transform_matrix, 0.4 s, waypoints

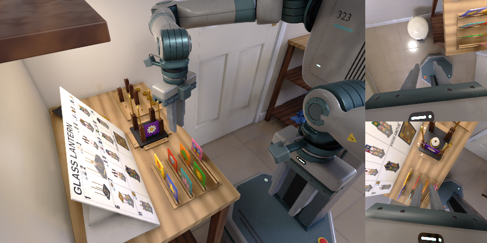R 511 -202 166, 0 0 -100, -93 -37 0, 22. L 407 141 178, 0 0 -100, 6 -100 0, 46. Base. Camera 719 265 630, -33 -67 -66, -90 45 -1
right matrix: 0.368 -0.930 0.001 0.511 -0.930 -0.368 -0.001 -0.202 0.001 0.000 -1.000 0.166; gripper: 0.022
left matrix: 0.998 0.064 -0.002 0.407 0.064 -0.998 0.004 0.141 -0.001 -0.004 -1.000 0.178; gripper: 0.046
base: 0.000 0.000 0.000

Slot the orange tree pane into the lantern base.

right matrix: 0.081 -0.997 0.003 0.499 -0.997 -0.081 0.006 -0.171 -0.006 -0.003 -1.000 0.137
